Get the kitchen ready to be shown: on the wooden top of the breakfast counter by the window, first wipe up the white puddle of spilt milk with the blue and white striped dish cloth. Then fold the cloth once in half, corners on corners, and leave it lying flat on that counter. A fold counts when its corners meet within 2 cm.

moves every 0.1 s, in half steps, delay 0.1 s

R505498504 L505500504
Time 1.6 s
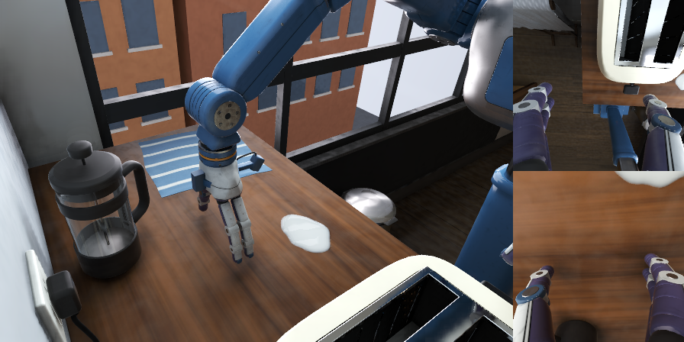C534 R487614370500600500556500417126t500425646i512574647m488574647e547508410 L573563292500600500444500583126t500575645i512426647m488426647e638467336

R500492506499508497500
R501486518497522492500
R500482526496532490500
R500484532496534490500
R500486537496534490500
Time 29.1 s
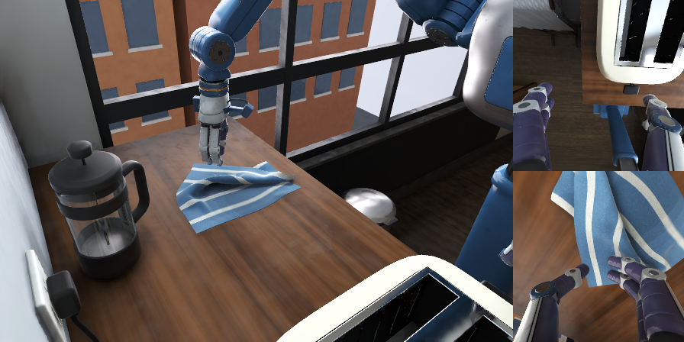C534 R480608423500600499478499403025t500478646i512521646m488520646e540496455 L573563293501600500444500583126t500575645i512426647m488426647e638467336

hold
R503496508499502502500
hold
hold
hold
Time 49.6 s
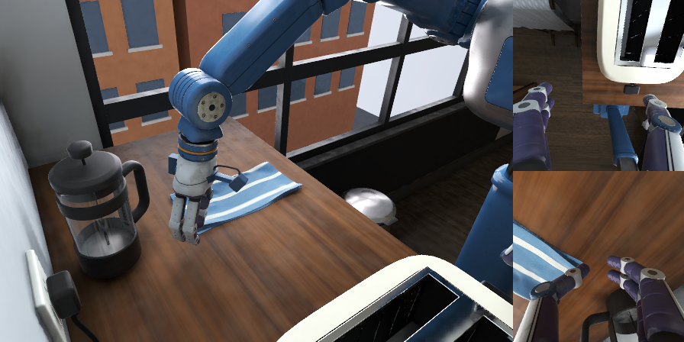C534 R476608365489599494473491404025t500479645i512520647m488521647e546511410 L573563292501600500444500583126t500575645i512426647m488426647e638467336

R549474559503526493500
R556482568504530491500
R556480570503532493500
R550476568503532493500
R550476568504534491500
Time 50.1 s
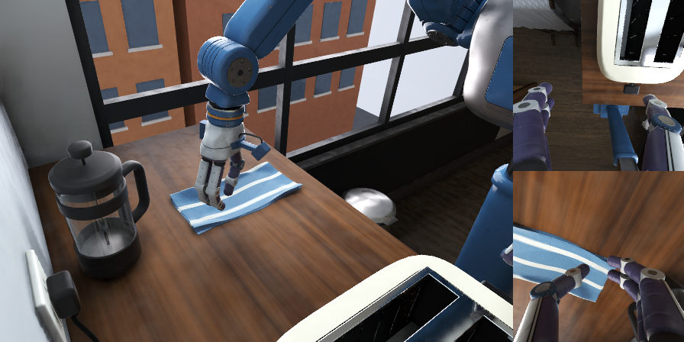C534 R488601380494600497449494414025t500479645i512520647m488521647e550493418 L573563293501600500444500583126t500575645i512426647m488426647e638467336

R550478568503532493500
R547480565503530493500
R528486542502520494500
R511494520
hold
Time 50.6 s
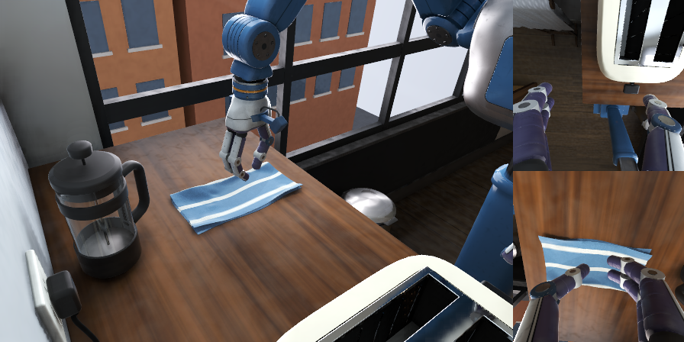C534 R499597394499600499430499428025t500479645i512520647m488521647e554482430 L574563293501600500444500583126t500575645i512426647m488426647e638467336

hold
hold
hold
hold
hold
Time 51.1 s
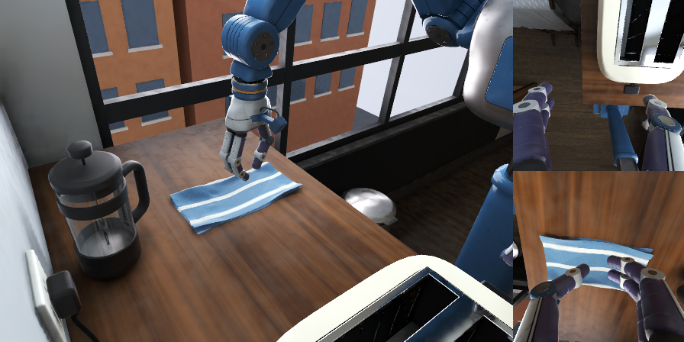C534 R499597394500600500430500428025t500479645i512520647m488521647e553482431 L573563292501600500444500583126t500575645i512426647m488426647e638467336

R503478514t500488500i500512500m500512500
R503460525t500477500i500523500m500522500
R502452531
R502452533t500487500
R502450533
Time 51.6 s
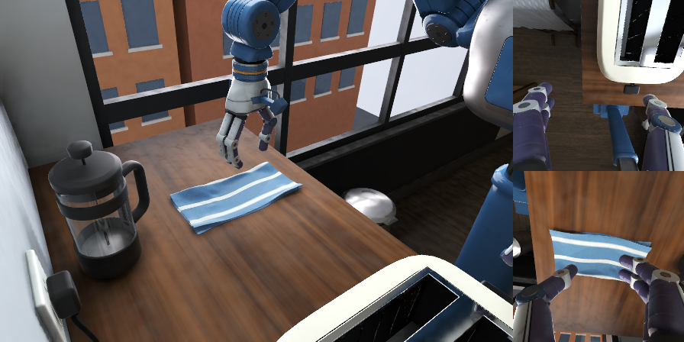C534 R499589398499600499430499428064t500459646i512540647m488539647e555479436 L573563293501600500444500583126t500575645i512426647m488426647e638467336

R501452530
R501454530
R501452530m500501500
R502452531
R502456531
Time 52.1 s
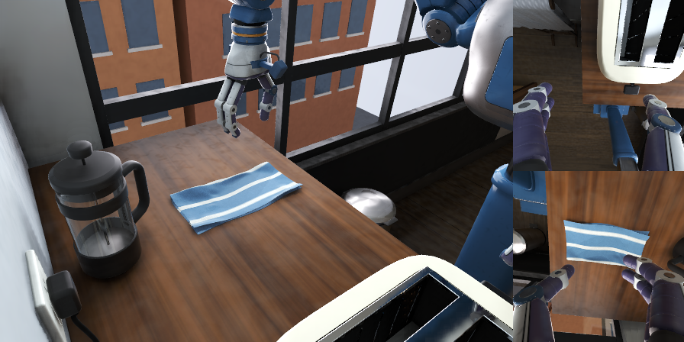C534 R498576406499600499430499428069t500456646i512543647m488542647e559473447 L573563292501600500444500583126t500575645i512426647m488426647e638467336

R502472520
hold
hold
hold
hold
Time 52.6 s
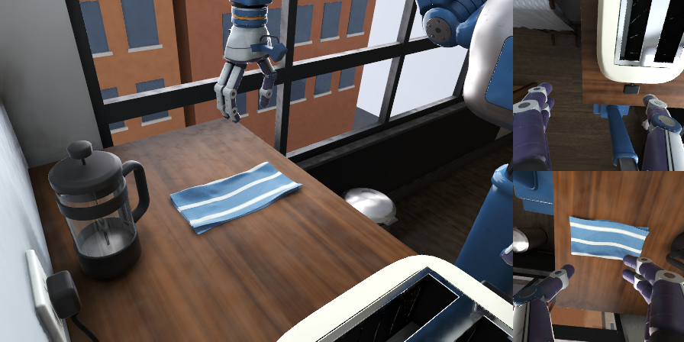C534 R498572408499600500430499428070t500456646i512543647m488543647e561472452 L573563292501600500444500583126t500575645i512426647m488426647e638467336

hold
hold
hold
hold
hold
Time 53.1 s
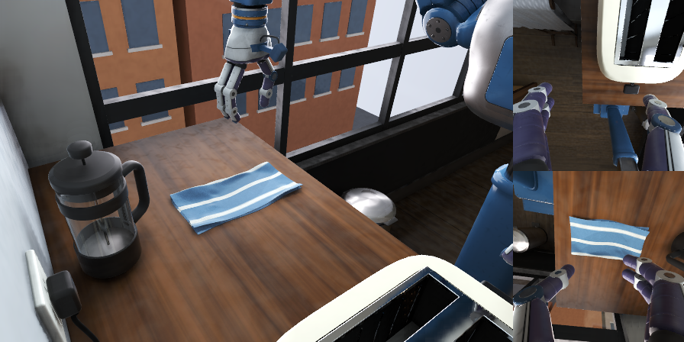C534 R498572408499600500430499428070t500456646i512543647m488543647e561472452 L573563293501600500444500583126t500575645i512426647m488426647e638467336

hold
hold
hold
hold
hold
